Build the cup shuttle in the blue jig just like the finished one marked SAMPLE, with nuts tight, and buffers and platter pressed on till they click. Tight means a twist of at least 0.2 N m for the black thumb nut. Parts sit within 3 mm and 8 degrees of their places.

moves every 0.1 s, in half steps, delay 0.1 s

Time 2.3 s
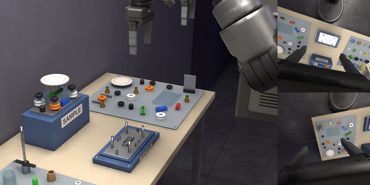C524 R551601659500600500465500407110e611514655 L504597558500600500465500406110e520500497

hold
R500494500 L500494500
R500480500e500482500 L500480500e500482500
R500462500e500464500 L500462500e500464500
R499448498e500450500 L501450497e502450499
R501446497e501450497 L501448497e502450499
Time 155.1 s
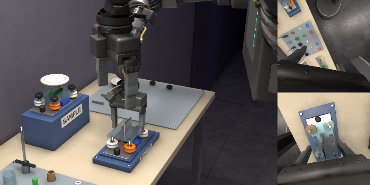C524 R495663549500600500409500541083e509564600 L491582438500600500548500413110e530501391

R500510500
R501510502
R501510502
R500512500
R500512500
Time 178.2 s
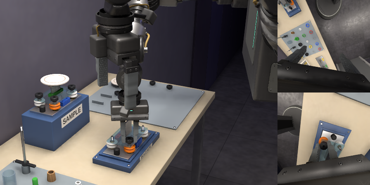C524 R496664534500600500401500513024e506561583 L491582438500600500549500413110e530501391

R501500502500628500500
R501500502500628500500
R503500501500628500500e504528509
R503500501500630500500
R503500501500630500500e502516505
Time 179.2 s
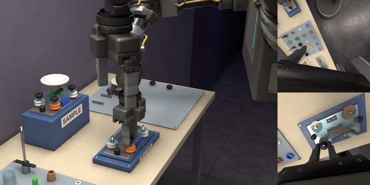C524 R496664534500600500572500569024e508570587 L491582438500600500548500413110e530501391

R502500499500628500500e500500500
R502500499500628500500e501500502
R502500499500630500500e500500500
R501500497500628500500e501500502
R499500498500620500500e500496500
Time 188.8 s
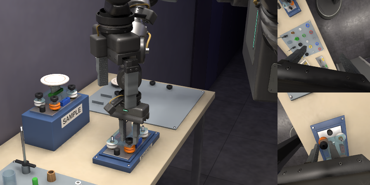C524 R496665534500600500407500536032e506554579 L491582438500600500548500413110e530501391

R500500500500372500500e499498498
R500500500500372500500e498498501
R500500500500374500500
R500500500500382500500
R502498499500396500483
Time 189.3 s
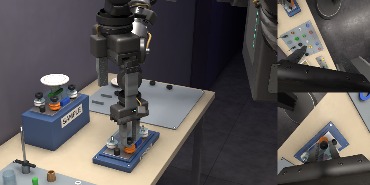C524 R496665534500600500426500432032e506553578 L491582438500600500548500413110e530501391

R502500499500432500500
R500500500500470500500
hold
hold
R498500501500528500500
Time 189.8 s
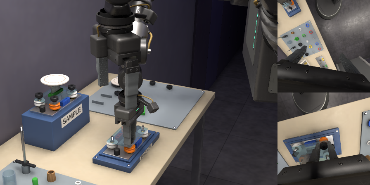C524 R496665533500600500459500409024e506550575 L491582438500600500548500413110e530501391

R498500501500562500500
R498500501500594500500
R500500500500610500500
R501500502500618500500
R501500502500618500500
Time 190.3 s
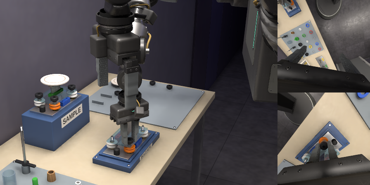C524 R496665533500600500411500454024e506554578 L491582438500600500548500413110e530501391

R501500502500620500500
R501500502500620500500
R501500502500620500500
R501500502500618500500
R501500502500620500500
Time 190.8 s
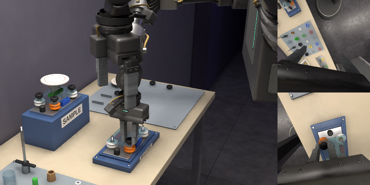C524 R496665534500600500421500561024e507564585 L491582438500600500549500413110e530501391

R501500502500620500500
R503500501500620500500e504526509
R503500501500620500500
R503500501500620500500e502510504
R503500501500620500500e501506502
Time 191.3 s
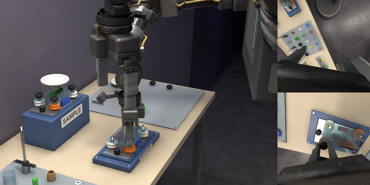C524 R496665534500600500514500599024e508570587 L491582438500600500548500413110e530501391

R502500499500618500500e501502502
R502500499500620500500e501500502
R502500499500618500500e500498500
R502500499500620500500e500500500
R502500499500620500500e500502500
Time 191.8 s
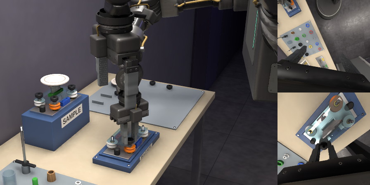C524 R496665534500600500588500548024e508570587 L491582439500600500548500413110e530501391

R501500497500618500500e500498500
R501500497500610500500
R501500497500598500500e500498500
R499500498500586500500e499496498
R499500498500578500500
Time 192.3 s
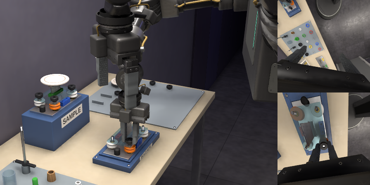C524 R496665534500600500591500458024e508571587 L491582439500600500548500413110e530501391

R499500498500574500500e502504504
R499500498500572500500e499494498
R499500498500552500500
hold
hold
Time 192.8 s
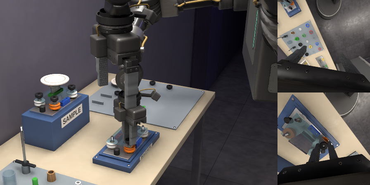C524 R496665534500600500556500417025e508570587 L491582438500600500548500413110e530501391

hold
R502500499500502500510
R502500499500502500507
hold
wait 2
R501486502
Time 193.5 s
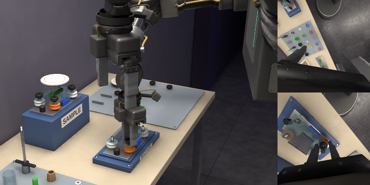C524 R496665533500600500555500416032e508571587 L491582438500600500549500413110e530501391

R499468503
R498436501e494436505
R501410502e493408503
R500396515500498500500e498384514
R499400536500496500509e507396534
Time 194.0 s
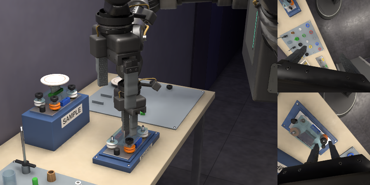C524 R496654534500600500555500416032e507560588 L491582439500600500548500413110e530501391

R494436569500486500500e514432561
R488478600499476498500e521472585
R485514618499468498500e525494594
R485528618500464500500
R487534618500462500500
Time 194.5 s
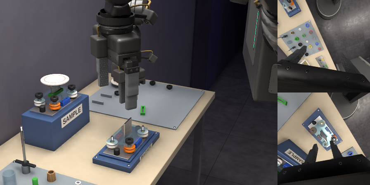C524 R494641551500600500566500425041e510545604 L491582438500600501549500413110e530501391

R489534612500462500500
R489534612502462499500
R488534615501460502500
R487534613500462500500e534506561
R488534615500462500500
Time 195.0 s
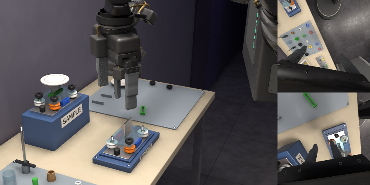C524 R490651583500600500589500455041e520549628 L491582438500600501549500413110e530501391

R487534613501462502500
R488536615501460502500e541528556
R487532613501462502500e538528551
R488532615500462500500e536534545
R488532615500462500500e529530535
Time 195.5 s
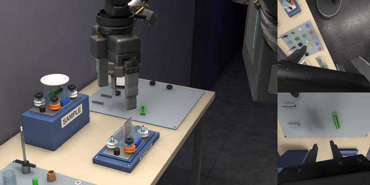C524 R487659609500600500599500483041e527553638 L491583438500600500549500413110e530501391

R490536614500460500500e523532527
R487532613501460502500e521532521
R487534613501462502500e515536513
R487534609503470501500e511544504
R487532598501478502500
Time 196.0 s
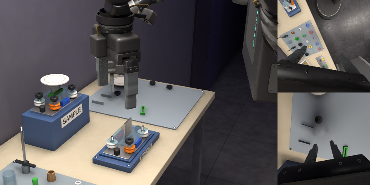C524 R484667638500600499599500516041e533561645 L491582438500600500548500413110e530501391

R492528574501486502500
R494522546e497532493
R497512519
R499504507
hold
